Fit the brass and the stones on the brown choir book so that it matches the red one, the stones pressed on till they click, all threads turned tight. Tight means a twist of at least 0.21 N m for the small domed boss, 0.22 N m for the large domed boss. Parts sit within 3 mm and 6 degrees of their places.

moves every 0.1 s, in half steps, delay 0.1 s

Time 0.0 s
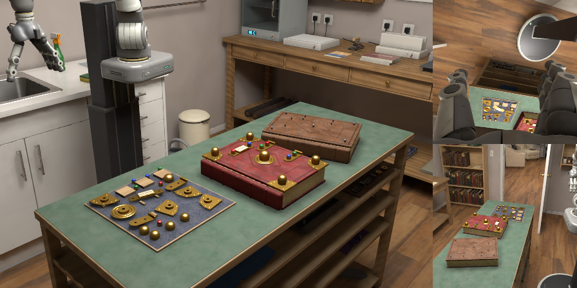C525 R336604641500600500558500582152t500408676i530590678m500590678r470590678e403497702

hold
B500500497
B501500488
B502500475
R498500501 B503500462
B503500452
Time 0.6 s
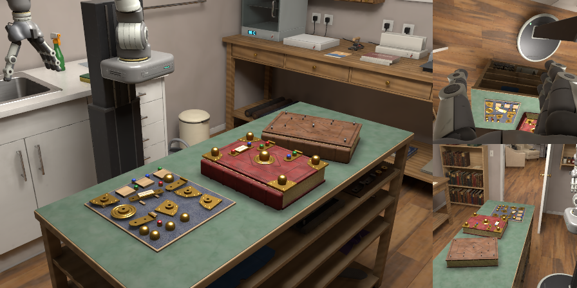C525 R331604644500600500562500579152t500408676i530590678m500590678r470590678e402497702

B504500443
B504500436
B505500430
R499500503 B505500425
B505500423
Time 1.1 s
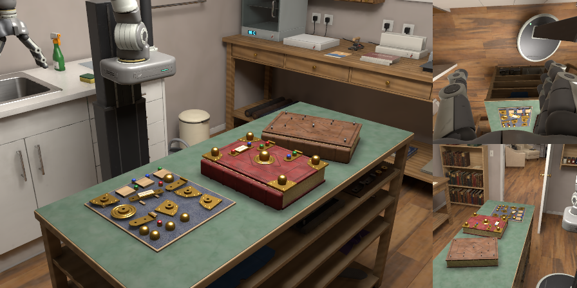C525 R312604661500600500578500562152t500408676i530590678m500590678r470590678e395497701

B505500424
B505500427
B505500431
B505500437
B504500445
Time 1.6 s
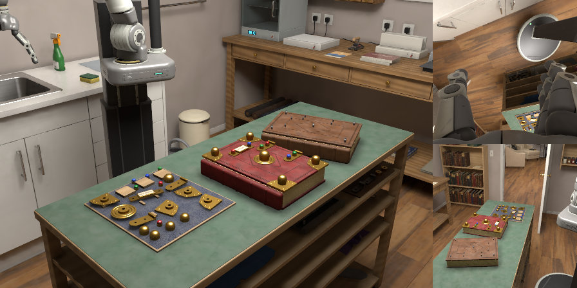C525 R295604686500600500593500538152t500408676i530590678m500590678r470590678e386497701

R501500497 B503500455
B502500466
B502500478
B501500490
R501500497 B507500499
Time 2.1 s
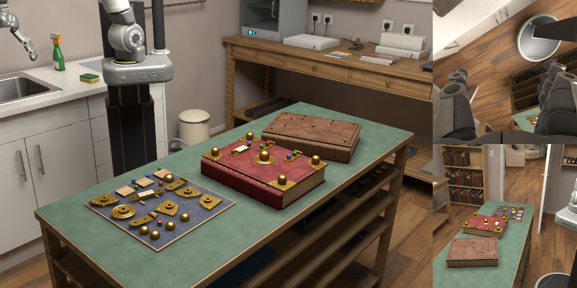C525 R290604700500600500597500525152t500408676i530590678m500590678r470590678e381497703

B520500504
B536500507
B547500509
B552500510
B550500509
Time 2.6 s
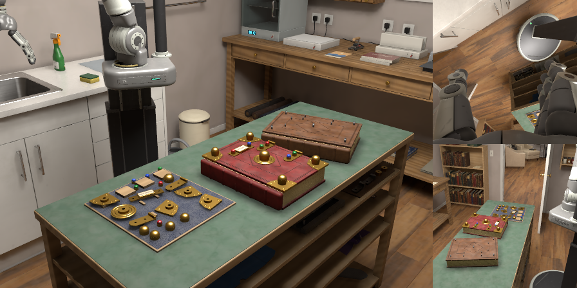C525 R295604681500600500596500527152t500408676i530590678m500590678r470590678e385497689

B542500508
B529500506
B513500503
hold
hold
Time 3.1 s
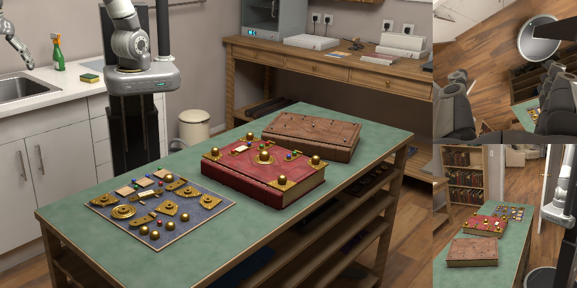C525 R301604662500600500596500529152t500408676i530590678m500590678r470590678e392497670

hold
hold
hold
hold
hold
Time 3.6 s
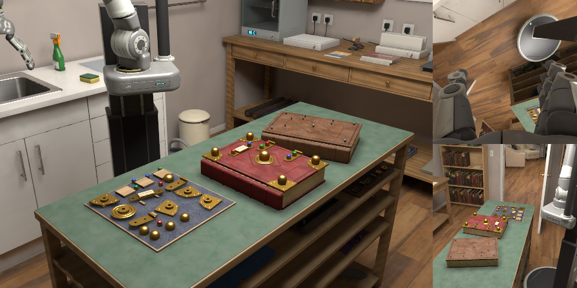C525 R300604663500600500596500529152t500408676i530590678m500590678r470590678e391497670

hold
hold
Ri500505498r500505498
Ri500516492r500516492
Ri500522488r500522488
Ri500523486r500523486
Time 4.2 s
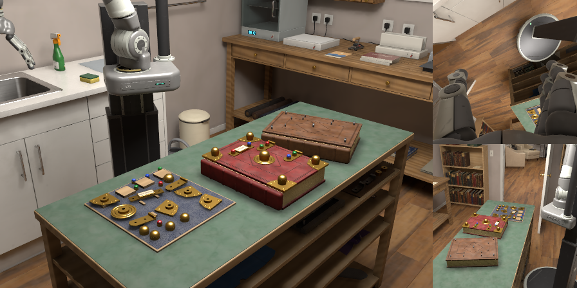C525 R300604663500600500596500529152t500408676i530596676m500590678r470596676e391497670

Ri500516489r500516489
Ri500513490r500513490
hold
Ri500505496r500505496
R502498499t500503500m500497500
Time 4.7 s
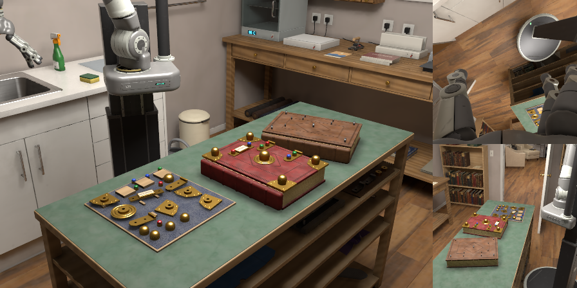C525 R300604663500600500596500529152t500407676i530622659m500590678r470622659e391497670

R513492489500492500500t500512500i500501499m500489500r500501499
R527486473500482500500m500489500
R545496454500470500500t500510499m500490499
R561512438500460500500t500508499m500490499
R568526429500454500500t500507500m500489500
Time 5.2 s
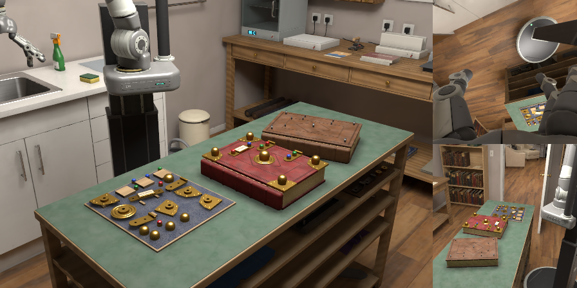C525 R306603658500600500591500541135t500419676i530624657m500578678r470624657e396496673

R572534427500454500500t500507500m500488500
R572536429500454500500t500507500m500488500
R572538427499452498500t500507500m500488500
R572538427499452498500t500508500m500488500
R572538427500454500500t500508500m500488500
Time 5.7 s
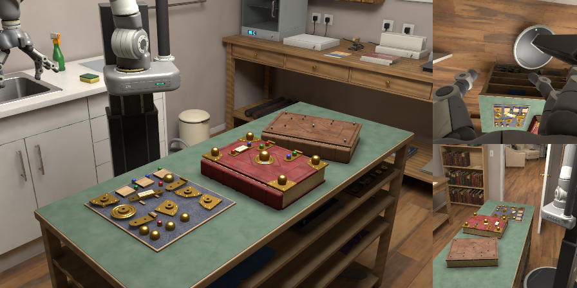C525 R325612638500600500564500577107t500429676i530625657m500560678r470625657e403494676

R572538429500454500500t500509500m500488497
R572540429499454498500t500509499m500488491
R572540427499454498500t500510499m500487485
R572538427497452499500t500510500m500488486
R572538427497452499500t500510500m500491491
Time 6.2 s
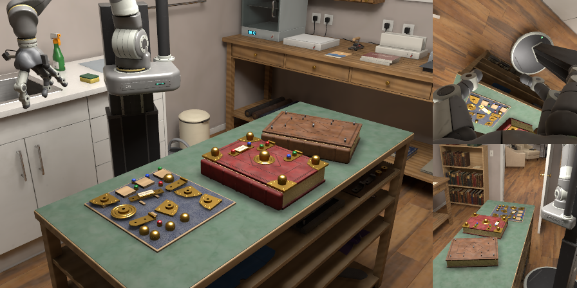C525 R345623618500600501524499597075t500441676i530625657m500539669r470625657e404495670

R570538430500454500500t500512494m500497496
R570538428498454501500t500512490m500498499
R572538427497454499500t500512485
R572538429499452498500t500513487m500498500
R572540427499452498500t500511496i500498502m500490496r500498502
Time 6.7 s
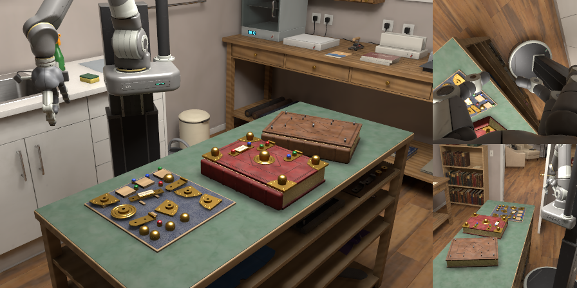C525 R365633598500600501479499598049t500459667i530625657m500531660r470625657e406498658

R570540428498454501500t500495504i500501500m500499500r500501500e499522449
R570538428498454501500t500497500
R570538428497454499500t500499496
R572538427497452499500t500503495
R572538427497452499500t500503497
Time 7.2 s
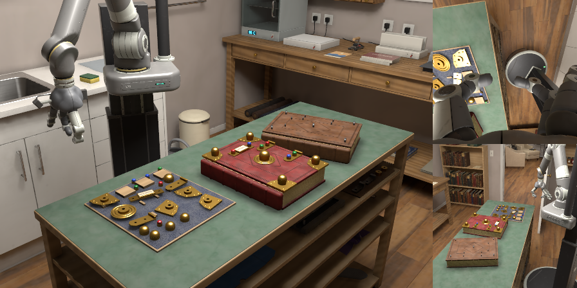C525 R384644578500600501438499578042t500464660i530625657m500529660r470625657e407505643

R570538430499454498500t500502499
R570540430500454500500t500502500
R572540427498454501500
R572538427497454499500
R570538428497454499500
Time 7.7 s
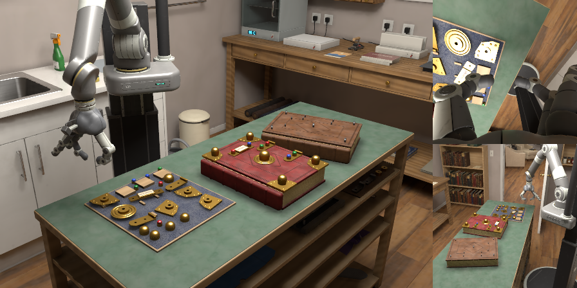C525 R404655558499600501410499543039t500467658i530624658m500529660r470624658e411516626

R568540429497454499500e510554445
R569544431498454501500e511558447
R562546435498458501500
R554546444497464499500
R539540461497474499500
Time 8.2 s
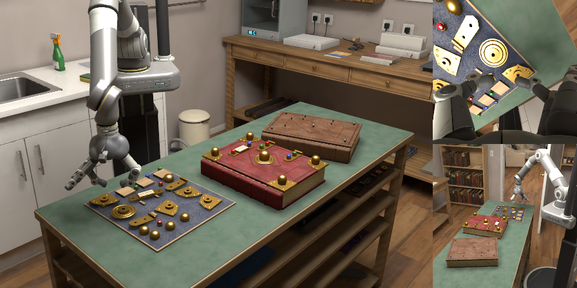C525 R423667539499600501400499500038t500468658i530624658m500530660r470624658e415532611

R520534478497486499500
R507520491497494499500
R501506497
hold
hold
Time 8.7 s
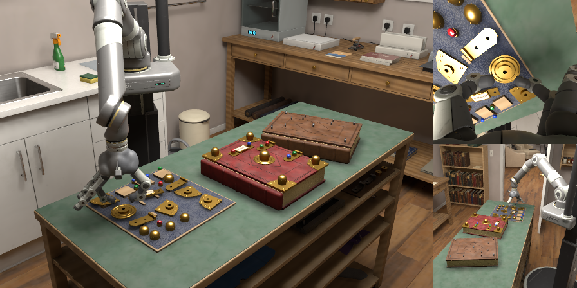C525 R429675533500600500401500486038t500468658i530624658m500530660r470624658e417540606

R497500499500492500500
R497502499500482500500
R497502499500478500500
R497502497500480500500
R497510499500488500500
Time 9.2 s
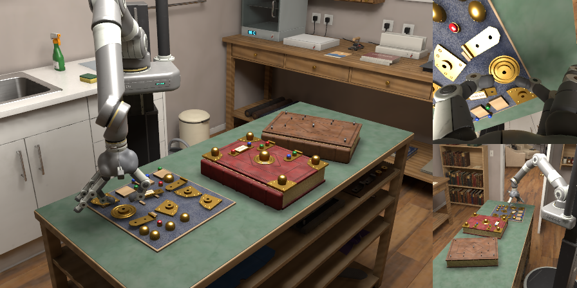C525 R429675532500600500403500476038t500468658i530624658m500530660r470624658e416540605

R498520501
R500524500
R500524500
R500518500
R500510500
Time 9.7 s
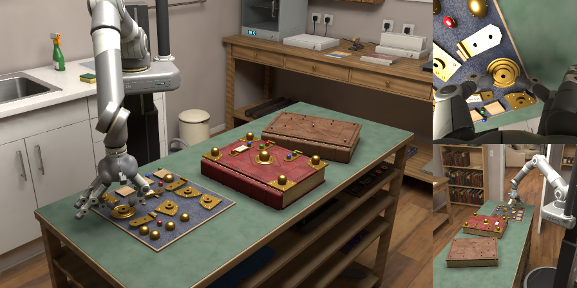C525 R428680532500600500404500471038t500468658i530624658m500530660r470624658e415543603

R500504500
hold
hold
Rt500504500m500496500
Rt500505500m500495500
Rm500495500
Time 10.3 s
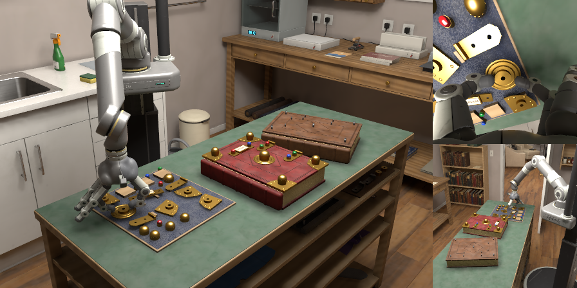C525 R428681532500600500404500471035t500469658i530624658m500528660r470624658e415544603

Rt500504500m500495500
Rt500498500m500495500
Rm500495500
Rm500495500
Rm500495500
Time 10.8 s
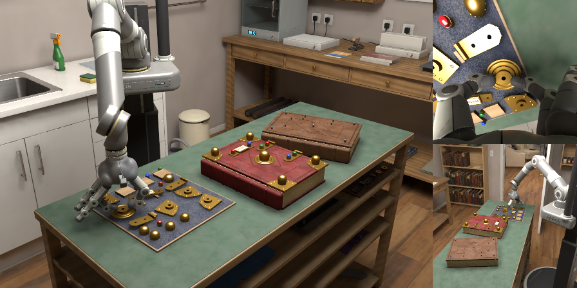C525 R428681532500600500404500471027t500470658i530624658m500521660r470624658e415544603

Rt500503499i500500499m500498499r500500499
Rt500508498i500498502m500493496r500498502
Rt500512496i500495505m500487493r500495505
Rt500514495i500493506m500483491r500493506
Ri500491507r500491507
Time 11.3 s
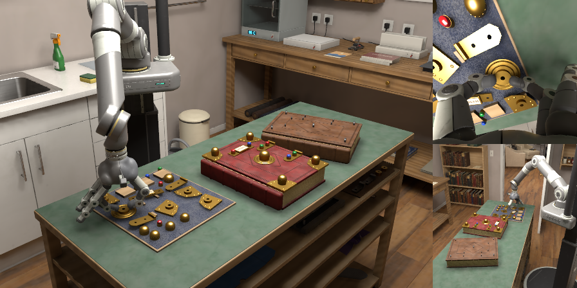C525 R428681532500600500404500471023t500472658i530619662m500518660r470619662e415544603

R500490500i500492506m500482490r500492506
R501478502i500493505m500481490r500493505
R503462503i500495503r500495503
R512448509i500496503r500496503
R529440521t500513493i500496502r500496502
